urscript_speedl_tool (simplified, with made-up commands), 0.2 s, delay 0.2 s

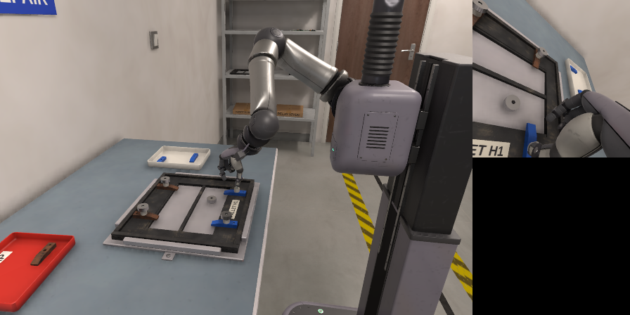R -14 399 775, 0 100 1, -74 -1 67, 22, tips 12 15 104, 13 63 105, 5 37 62, -8 34 55. Base. Camera 458, 0 40 92, 100 0 0

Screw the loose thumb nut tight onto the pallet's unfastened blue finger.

speedl(in_tool([0.015, 0.016, 0.028, 0.00, 0.03, -0.13]), a=5)
rq_move(184)
set_thumb([0.000, 0.000, 0.000])
set_index([0.000, 0.000, 0.000])
set_middle([0.000, -0.001, 0.005])
set_ring([0.000, 0.000, 0.000])
set_base([0.000, 0.000, 0.00])
